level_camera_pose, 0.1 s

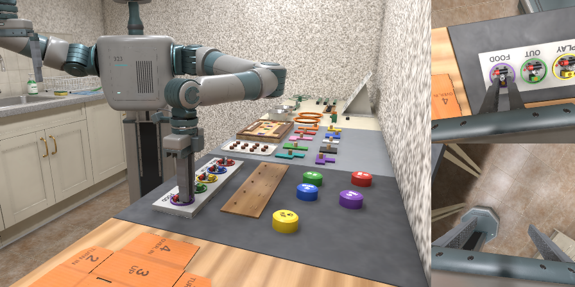R -602 71 977, 0 100 0, -100 0 0, 128. L -75 350 753, 1 100 -1, 39 1 92, 19. Base. Camera 387, 0 27 96, 100 0 0
R350518494500600500400500500128 L481588438501600499539501592019 B500500500

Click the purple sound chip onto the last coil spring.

L481590438500600500539500592000
